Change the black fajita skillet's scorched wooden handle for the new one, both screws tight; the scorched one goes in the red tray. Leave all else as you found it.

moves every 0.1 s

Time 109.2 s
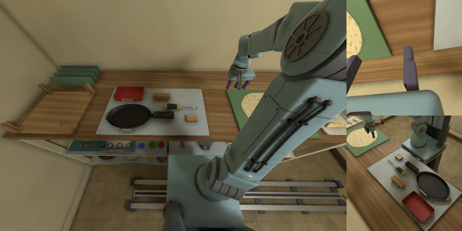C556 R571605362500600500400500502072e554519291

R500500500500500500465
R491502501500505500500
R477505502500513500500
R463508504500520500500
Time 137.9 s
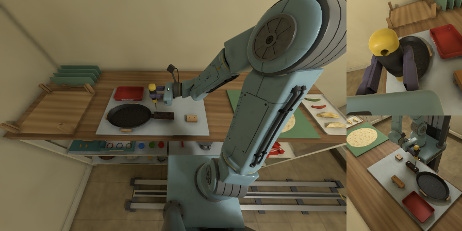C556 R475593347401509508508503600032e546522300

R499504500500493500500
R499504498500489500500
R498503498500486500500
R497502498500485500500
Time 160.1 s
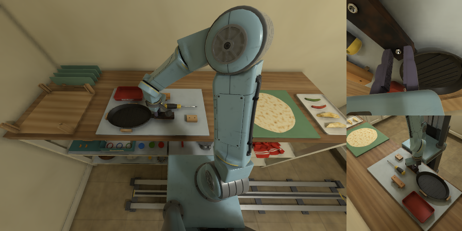C556 R477633341500600500454500411017e529528310

R497500503500556500500
R498500503500556500500
R499500504500555500500
R500500504500556500500
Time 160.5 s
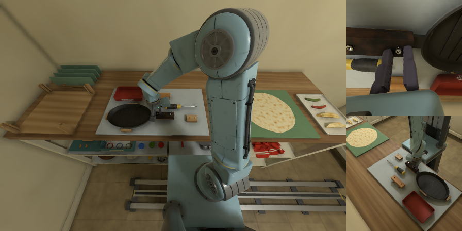C556 R476633343500600500401500486017e524527306

R501500504499558500500
R501500504499558500500
R502500504500558499500e492500495
R503500503500558499500
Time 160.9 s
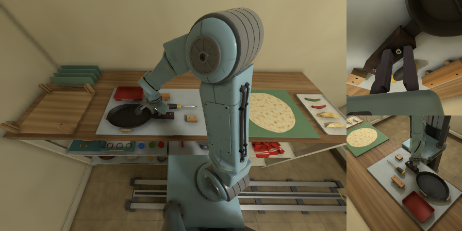C556 R477633344500600500426500568017e520526303

R504501503500559500500
R504500501500559500500
R504500500500558500500
R503501499500552500500
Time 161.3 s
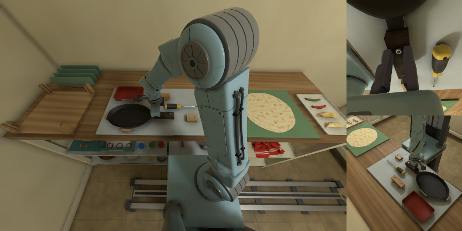C556 R478633345500600500507500600017e515526299

R502502498500542500500
R502501499500526500500
hold
R500500500
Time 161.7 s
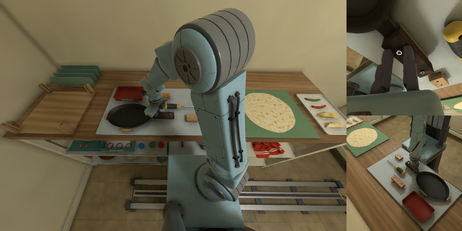C556 R479633345500600500547500588017e513526297

hold
R500500500500500500483
R500500499
R499500498500498500500
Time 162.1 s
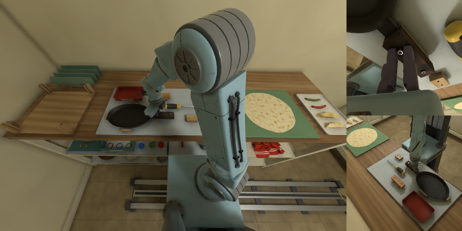C556 R479633344500600500546500589009e513526297

R499500498500484500500
R499500499500468500500
R498500499500455500500
R498501499500447500500
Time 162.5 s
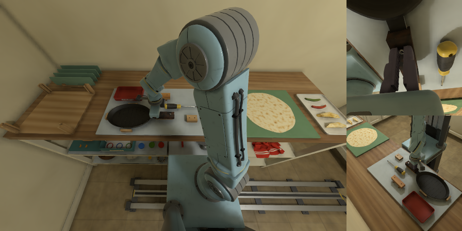C556 R478633344500600500495500600007e515526298

R498501499500444500500
R498500499500444500500
R498500498500445500500
R498500498500445500500
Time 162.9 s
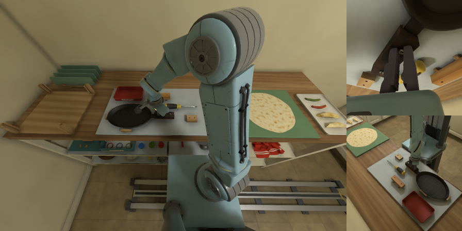C556 R478633344500600500422500562007e519526302

R498500498500444500500e512502512
R499500498500444500500
R499500498500444500500
R500500497500444500500
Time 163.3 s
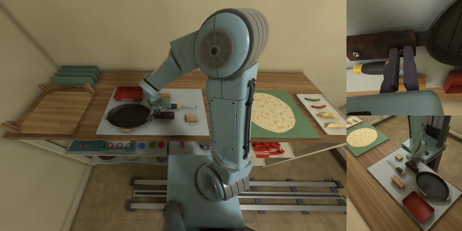C556 R477633343500600500402500482007e524527306

R500500497500444500500
R500500498500444500500
R501500498500445501500
R501500498500444501500
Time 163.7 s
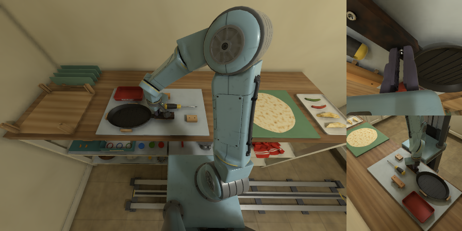C556 R478633342500600500449500414007e529528310

R501500499500445500500
R501500499500444500500
R501500500500444501500e516506514
R501500500500445501500
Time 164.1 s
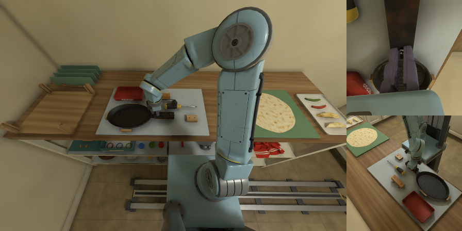C556 R479633342500600500531500405007e534530315

R501500500500444501500
R501500501500444501500
R501499501500445501500
R500499501500450501500
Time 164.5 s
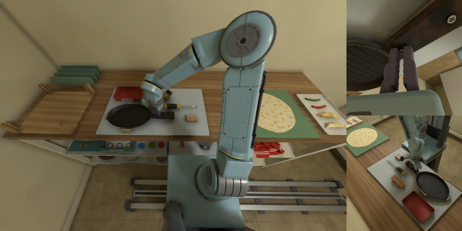C556 R479633342500600500591500459007e540533321

R500499501500459500510
R500499501500475500500
R501499500500492500500
R502499499500514501500
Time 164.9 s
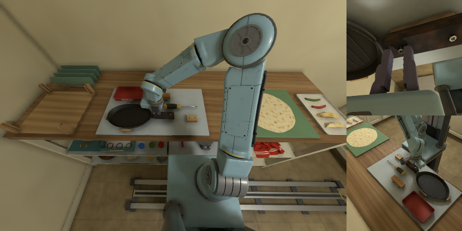C556 R480633342500600500599500485017e543535324

R502499498500532501500
R501499497499544500500e493493489
R499500497499550500500
R498500497500553500500
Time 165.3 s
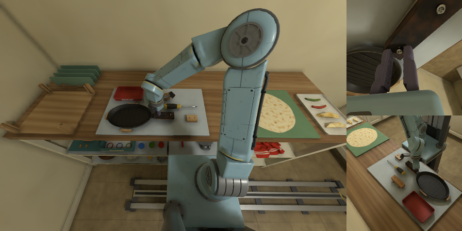C556 R480633341499600500567500426017e540532319

R497499497500556499500
R496500498499555499500
R496500499500556500500
R496500500500557500500
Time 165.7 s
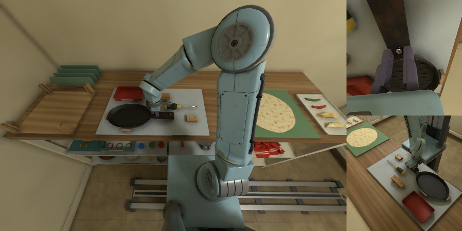C556 R478633341500600500489500401017e533529313

R496500501500555500500
R496500503500555500500
R497500502500555500500e489499494
R498500503499556499500
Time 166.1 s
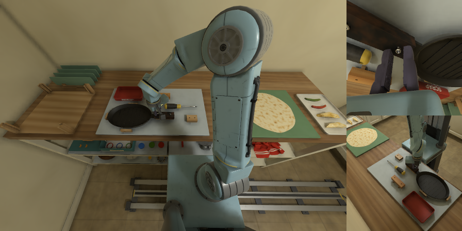C556 R477633342500600500418500443017e528527308

R498500504499556499500
R498500503500557500500
R500500504500558500500
R501500505500558500500
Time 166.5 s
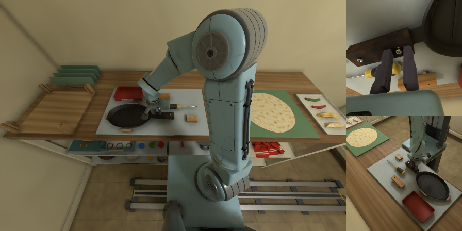C556 R476633343500600500403500525017e523527305

R501500504500558500500
R502500503500559500500
R504500503499558500500
R504500503499558500500
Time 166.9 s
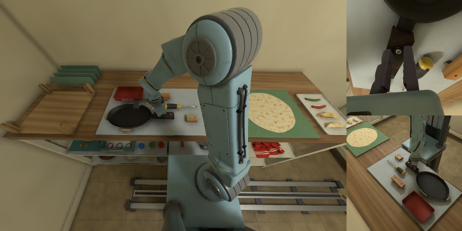C556 R478633345500600500459500591017e518526301

R504500501500557500500
R504501500500555499500
R504501499500548500500e495500495
R502502498500539500500
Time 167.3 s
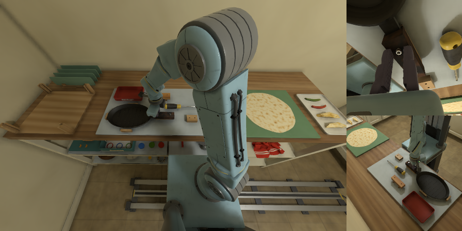C556 R479633345500600500535500594017e515526298

R501501498500522500500
R500500499500507500500
hold
hold
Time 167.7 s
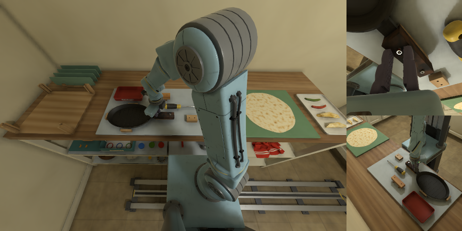C556 R479633344500600500546500589017e514526297

R500501499500500500483
R500501498500497500500
R499501499500483500500
R499500500500468500500
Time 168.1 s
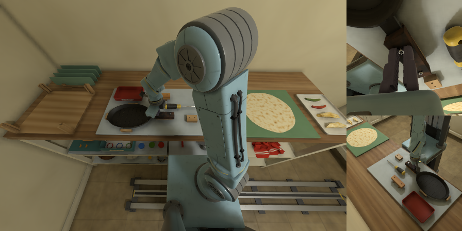C556 R479633344500600500530500595008e515526297

R499500500500456500500
R498500500500448500500
R498500500500445500500
R498500499500444500500
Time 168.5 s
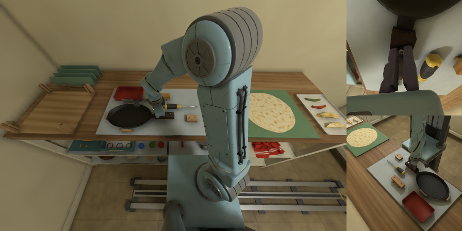C556 R478633344500600500454500589008e518526301

R499500499500443500500
R499500498500444500500
R499500498500445500500
R499500498500443500500
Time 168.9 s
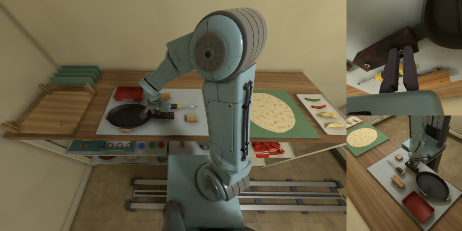C556 R478633343500600500403500523008e522526304

R500500498500444500500e513502510
R501500498500444500500
R501500498501445501500
R501500498501445501500
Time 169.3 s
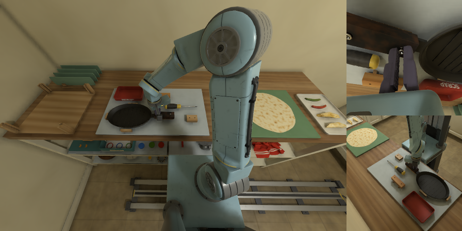C556 R478633343500600500418500442008e527527308

R502499498500445500500
R502499498500444500500
R502499499500444500500
R502499499501443500500
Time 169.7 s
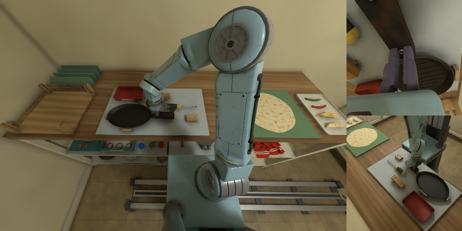C556 R478633342500600500489500401008e532529313

R502499500501444500500e515505514
R502499501500444500500
R502499501500445501500
R502499502500444501500
